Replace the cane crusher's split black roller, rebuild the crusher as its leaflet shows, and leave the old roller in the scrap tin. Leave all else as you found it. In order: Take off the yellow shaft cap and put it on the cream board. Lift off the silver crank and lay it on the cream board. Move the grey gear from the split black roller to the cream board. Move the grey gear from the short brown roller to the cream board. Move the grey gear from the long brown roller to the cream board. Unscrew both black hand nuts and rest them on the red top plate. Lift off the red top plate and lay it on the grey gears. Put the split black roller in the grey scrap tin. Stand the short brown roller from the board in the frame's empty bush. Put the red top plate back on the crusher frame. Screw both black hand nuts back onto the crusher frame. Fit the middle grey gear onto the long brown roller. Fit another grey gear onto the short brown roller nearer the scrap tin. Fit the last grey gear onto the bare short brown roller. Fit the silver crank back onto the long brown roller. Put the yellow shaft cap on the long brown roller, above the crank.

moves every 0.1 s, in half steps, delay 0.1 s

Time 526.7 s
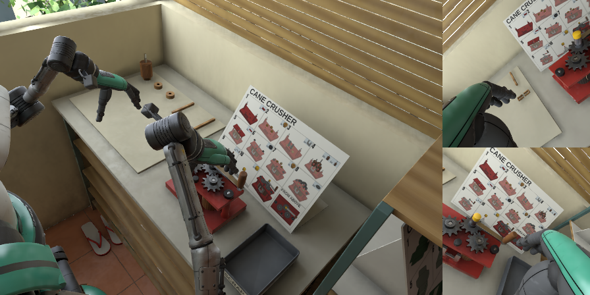C543 R504638375501600499578500563096t515488623i521606624m504606625r487607622l472604602e507634291 L439640435500600500423501437096t515512623i521394624m504394625r487393622l472396602e364651444

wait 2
Li501500500r500511501l500502501
Li502500500m501500500r500542494l502524507
Li502500500m502500500r502563467l506554496
Lr503550448l507560468
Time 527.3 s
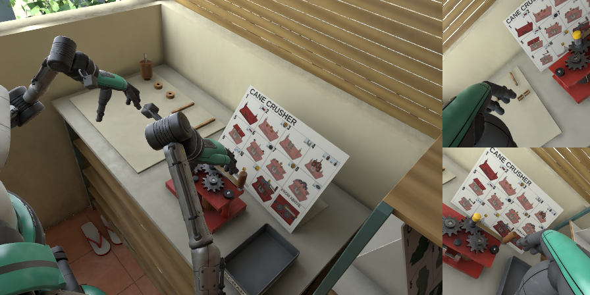C543 R504638375501600499578500563096t515488623i521606624m504606625r487607622l472604602e507634291 L439640435500600500423500437096t515512623i523395624m505394625r488439613l474425609e364651444

Ll505537455
Ll501510465
Ll500500486
Lr500499495l500499494
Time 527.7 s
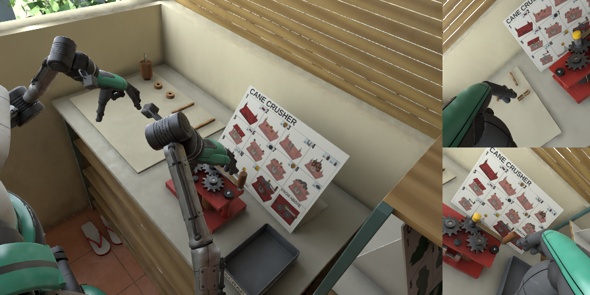C543 R504638375501600499578500563096t515488623i521606624m504606625r487607622l472604602e507634291 L439640435500600500423500437096t515512623i523394624m506394625r490461570l478462563e364651444

hold
Ri501500500r500489501l500498501 Lr500500498
Ri502500500m501500500r500458494l502476507 Lr500500499
Ri502500500m502500500r502437467l506446496
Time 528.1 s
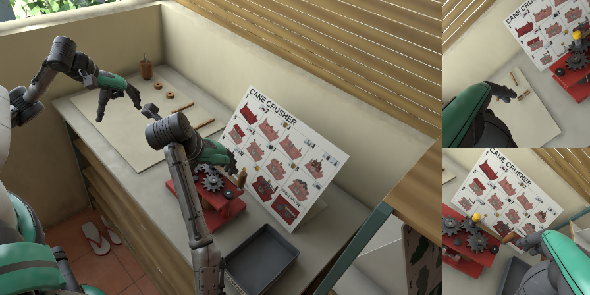C543 R504638375501600499578500563096t515488623i522605624m504606625r487599622l472602603e507634291 L439640435500600500423500437096t515512623i523394624m506394625r490460567l479461560e364651444

Rr503450448l507440468
Rl505463455
Rl501490465
Rl500500486
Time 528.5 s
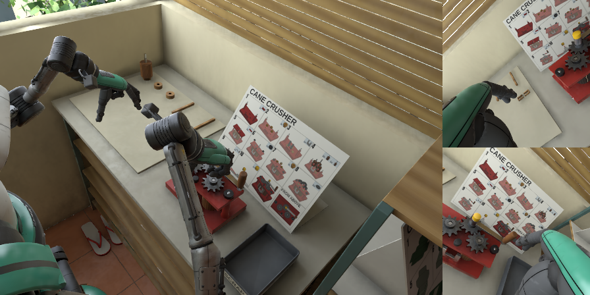C543 R504638375501600499578500563096t515488623i523606624m506606625r490539572l479538570e507634291 L439640435500600500423500437096t515512623i523394624m506394625r490460566l479461560e364651444

Rr500501495l500501494 Li500502501
R502500499 L512502496500502500500t500494501i500509501m500506500e504494503
R507502496500498500500e501494486 L532506492500504500500t500489501i500514501m500512500e513484507
R512506493500496500500e501490477 L559510487500506500500t500488501i501512500m500512500e525472509
